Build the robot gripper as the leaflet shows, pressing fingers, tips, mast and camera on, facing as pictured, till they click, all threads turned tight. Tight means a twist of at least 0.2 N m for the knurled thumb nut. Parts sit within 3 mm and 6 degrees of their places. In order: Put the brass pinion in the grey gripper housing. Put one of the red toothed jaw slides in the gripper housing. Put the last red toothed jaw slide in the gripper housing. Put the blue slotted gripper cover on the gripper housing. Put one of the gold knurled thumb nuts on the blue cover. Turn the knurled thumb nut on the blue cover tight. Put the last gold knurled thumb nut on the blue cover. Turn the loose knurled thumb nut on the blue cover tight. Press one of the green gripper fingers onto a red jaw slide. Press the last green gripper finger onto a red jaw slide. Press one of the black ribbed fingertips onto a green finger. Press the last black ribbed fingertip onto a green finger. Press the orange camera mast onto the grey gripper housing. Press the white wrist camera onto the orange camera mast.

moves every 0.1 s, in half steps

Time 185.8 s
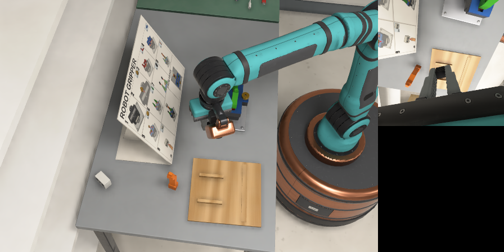C558 R522760420500600500596500528018

R602490605501544498500
R596490611500544498500
R585490615500542498500
R572492615502540500500
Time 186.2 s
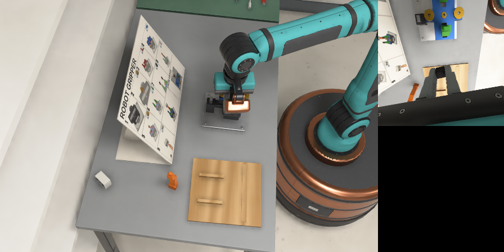C558 R538758439500600500600500501018

R550498604502530500500
R530502589502518500500
R510508561502508500500
R502510538
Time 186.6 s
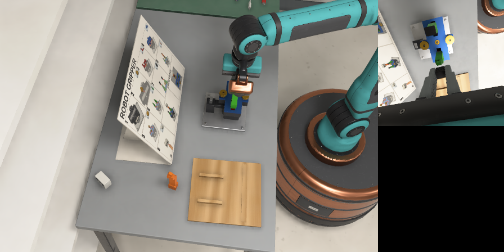C558 R543759454500600500599500490018

hold
R501502506500500500500
hold
hold
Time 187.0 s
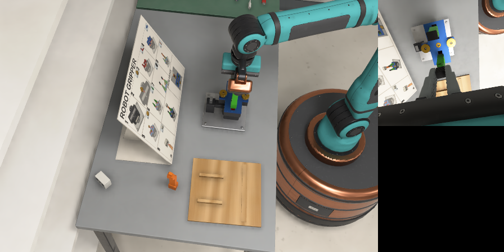C558 R543760455500600500599500489018

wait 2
R502502500500504500500
R502506500500506500500
R502508502
R502508502
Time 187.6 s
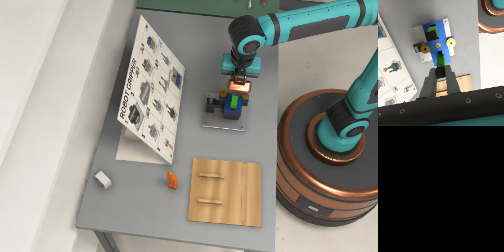C558 R543761455501600500599500487018

R502510502
R502510500
R502510500
R502512500
